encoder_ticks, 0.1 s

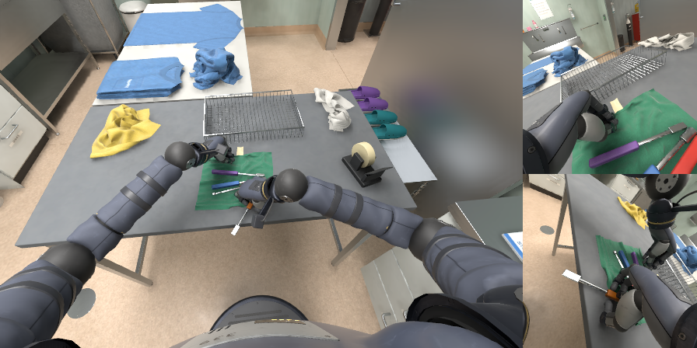R joints 32 30 -62 113 33 -65 17, 429 -9 839, -1 0 -100, 64 77 -1, 10, tips 17 29 106, 17 65 108, 6 43 74, -10 41 66, -21 39 60. L joints 35 25 -47 90 33 -49 41, 606 49 861, 6 -39 -92, -98 17 -14, 0, tips 14 -42 124, 22 -49 125, 4 -49 124, -12 -46 121, -27 -48 109. Torso joints 737. Base. Head -6 54. Camera 122 -7 1438, 58 -6 -81, -10 -99 0
2416,2385,1346,3333,2419,1306,2245,10,17,29,106,17,65,108,6,43,74,-10,41,66,-21,39,60,2448,2336,1508,3068,2419,1493,2512,0,14,-42,124,22,-49,125,4,-49,124,-12,-46,121,-27,-48,109,737,0,0,2048,1982,2666

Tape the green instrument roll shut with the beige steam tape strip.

2416,2385,1347,3332,2420,1306,2244,7,18,31,106,17,60,108,7,43,75,-10,41,66,-21,39,60,2446,2335,1508,3064,2421,1496,2512,0,16,-52,120,20,-41,122,4,-47,124,-13,-47,122,-27,-48,109,737,0,0,2048,1980,2665
